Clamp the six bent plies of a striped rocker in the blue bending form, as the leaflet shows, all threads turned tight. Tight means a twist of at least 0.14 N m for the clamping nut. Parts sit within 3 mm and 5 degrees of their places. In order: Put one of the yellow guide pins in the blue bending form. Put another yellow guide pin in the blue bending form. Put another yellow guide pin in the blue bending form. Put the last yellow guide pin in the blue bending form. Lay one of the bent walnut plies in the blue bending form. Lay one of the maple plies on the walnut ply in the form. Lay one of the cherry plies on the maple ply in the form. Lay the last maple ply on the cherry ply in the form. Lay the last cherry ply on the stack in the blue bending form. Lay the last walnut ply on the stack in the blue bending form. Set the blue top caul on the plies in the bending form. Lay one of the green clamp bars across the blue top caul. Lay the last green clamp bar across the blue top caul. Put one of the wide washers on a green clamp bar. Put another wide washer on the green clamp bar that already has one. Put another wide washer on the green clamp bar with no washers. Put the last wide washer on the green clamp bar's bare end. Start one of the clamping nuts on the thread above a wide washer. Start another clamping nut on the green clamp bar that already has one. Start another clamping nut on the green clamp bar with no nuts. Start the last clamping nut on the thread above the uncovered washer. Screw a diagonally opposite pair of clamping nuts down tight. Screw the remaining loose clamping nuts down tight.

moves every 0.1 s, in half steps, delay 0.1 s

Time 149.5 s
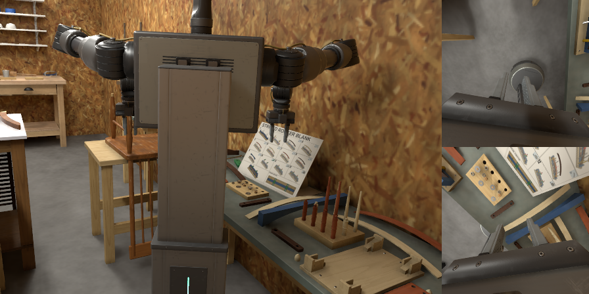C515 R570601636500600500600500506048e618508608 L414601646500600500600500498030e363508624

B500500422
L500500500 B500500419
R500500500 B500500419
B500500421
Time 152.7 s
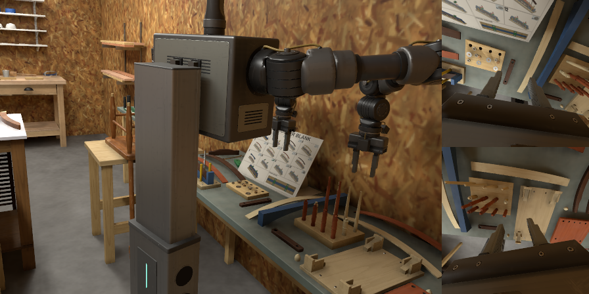C515 R620601547501600500576499436048e636508494 L574610640499600499556500417055e520515655

L625518456502512499500
L603514462501510497500
L579510472501508497500
L542506487
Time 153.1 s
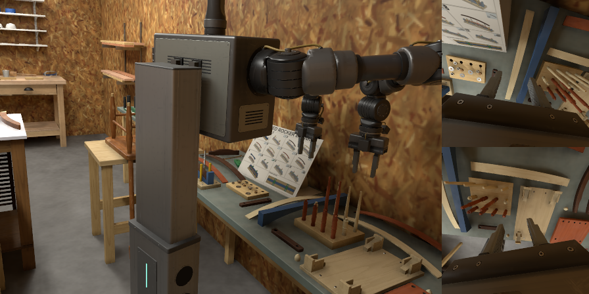C515 R621601547500600500576500436048e636508494 L596613632499600500549500413055e538522630

hold
hold
hold
hold
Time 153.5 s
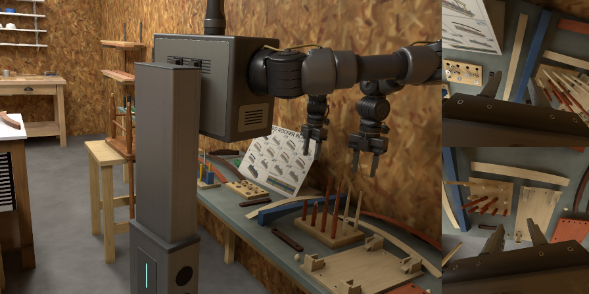C515 R620601547500600500576500436048e636508494 L598613632500600500549500413055e540523627

L495520498500500500488
L489544494
L481570490
L477582492
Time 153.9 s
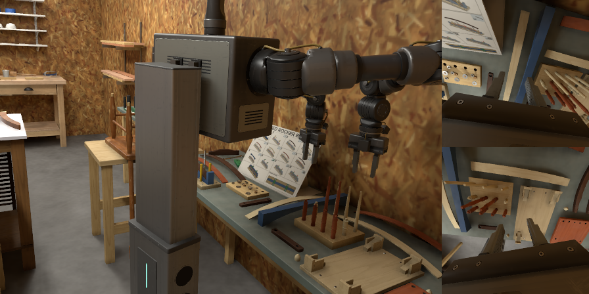C515 R620601547500600500576500436048e636508494 L596622630500600500549500413043e539528628

L475592491
L475592491
L473590487
L472586485
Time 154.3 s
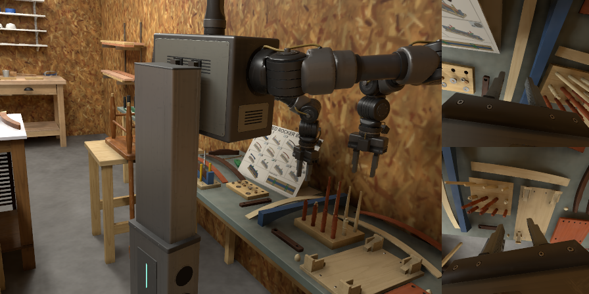C515 R620601547500600500576500436048e636508494 L590641628500600500549500413043e537541628

L467578483499498498500
L462568481
L465552482
L472540485
